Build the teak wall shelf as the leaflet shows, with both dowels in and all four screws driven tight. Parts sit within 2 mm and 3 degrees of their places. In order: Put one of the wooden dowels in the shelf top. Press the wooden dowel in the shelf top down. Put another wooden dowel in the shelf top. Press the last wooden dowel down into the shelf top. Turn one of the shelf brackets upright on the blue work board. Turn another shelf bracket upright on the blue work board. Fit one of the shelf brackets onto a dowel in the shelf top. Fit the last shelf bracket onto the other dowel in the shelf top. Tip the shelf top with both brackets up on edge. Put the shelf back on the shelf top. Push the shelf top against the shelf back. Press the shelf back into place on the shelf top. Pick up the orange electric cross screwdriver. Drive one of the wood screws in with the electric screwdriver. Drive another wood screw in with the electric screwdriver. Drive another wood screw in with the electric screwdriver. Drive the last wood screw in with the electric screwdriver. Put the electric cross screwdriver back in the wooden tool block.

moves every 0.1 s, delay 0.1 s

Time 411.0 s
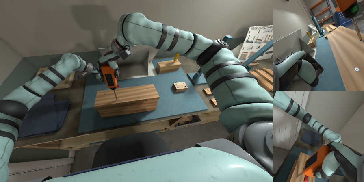C556 R474574316495595471403502522034t500514602i517558605m507561607e570550321 L457614343523595480416509446000t518463568i514460604m505464563e394576276 E490552

R498497499 L470493483511501491500
R497491499 L464491480513502490500
R498485499 L465491479514502489500
R499477502 L466494478514502489500
R504474505500502501500 L466497479513502489500
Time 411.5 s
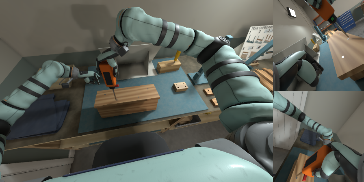C556 R474571316496595470403503524034t503513603i517558605m507561607e570546321 L444611335537593498418531452000t518463568i514460604m505464563e385581259 E490552

R523483511501507500500 L467500480513502489500
R542494516502514499500 L467504481513502489500
R551500517502516499500t512547480 L468505481513503489500
R553501517502517498500 L470505482513503490500e508520480
R552501516502517498500 L481504488508501494500e508516489
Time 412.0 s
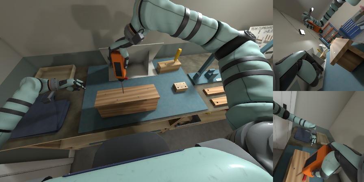C556 R491565324490596474410502544034t502513603i517558605m507561607e590540315 L424611325557580520427560469000t518463568i514460604m505464563e382592238 E490552

R550501516502516498500
R550501517502516498500
R551501518502517498500 L501499499
R550502519502517498500
R548503521502518497500
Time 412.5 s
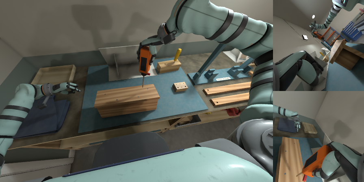C556 R518566334485597482429502570034t502513603i517558605m507561607e612537301 L421612323560577524429564472000t518463568i514460604m505464563e383594237 E490552

R545504523502518497500
R542505525503518498500
R539506527503518498500t512546480
R536507528503518498500
R534507529503518498500
